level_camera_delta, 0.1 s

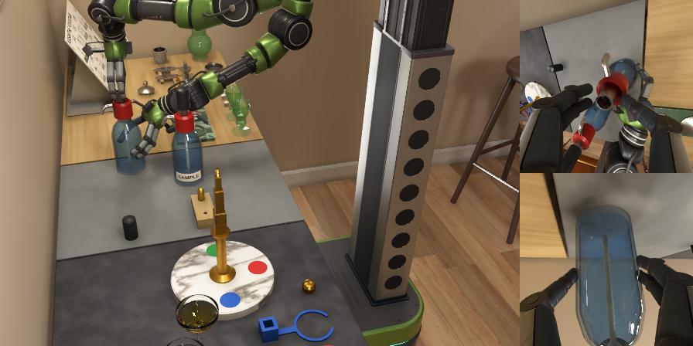R -373 874 1418, -64 59 -49, 61 0 -80, 76, tips 0 -46 145, 12 48 147, -12 47 147. L -376 707 1416, 3 95 -30, -6 30 95, 39, tips 0 29 145, 12 -27 147, -12 -27 147. Base. Camera 951, 0 57 82, 100 0 0

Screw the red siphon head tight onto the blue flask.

R500499500500500500485t500529494i500474497m500474497 L499500500500420501501t500500500i500500500m500500500 B500500500
